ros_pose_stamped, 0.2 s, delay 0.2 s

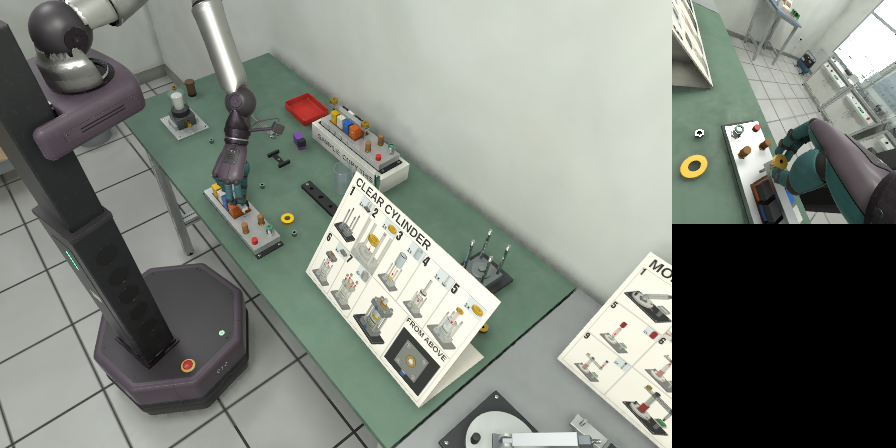R 199 -291 107, -3 -1 -100, -91 -41 3, 15, tips 15 31 124, 24 62 126, 6 61 125, -10 43 56, -22 42 51. Base. Camera -353 -1029 1009, 52 40 -75, 61 -79 0
pose: {position: {x: 0.1995, y: -0.2914, z: 0.1067}, orientation: {x: 0.839, y: -0.544, z: -0.009, w: 0.012}}
gripper: {position: 0.0155}
thumb: {thumb_x: 0.0149, thumb_y: 0.0311, thumb_z: 0.1244}
index: {index_x: 0.0242, index_y: 0.0621, index_z: 0.1256}
middle: {middle_x: 0.0058, middle_y: 0.0612, middle_z: 0.1246}
ring: {ring_x: -0.0100, ring_y: 0.0431, ring_z: 0.0558}
little: {little_x: -0.0218, little_y: 0.0416, little_z: 0.0508}
base: {forward: 0.0000, left: 0.0000, turn_left: 0.000}

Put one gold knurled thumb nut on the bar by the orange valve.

pose: {position: {x: 0.1995, y: -0.2896, z: 0.1039}, orientation: {x: 0.839, y: -0.544, z: 0.008, w: 0.016}}
gripper: {position: 0.0006}
thumb: {thumb_x: 0.0169, thumb_y: 0.0489, thumb_z: 0.1185}
index: {index_x: 0.0221, index_y: 0.0521, index_z: 0.1225}
middle: {middle_x: 0.0055, middle_y: 0.0543, middle_z: 0.1217}
ring: {ring_x: -0.0099, ring_y: 0.0427, ring_z: 0.0558}
little: {little_x: -0.0211, little_y: 0.0408, little_z: 0.0516}
base: {forward: -0.0002, left: -0.0001, turn_left: 0.000}
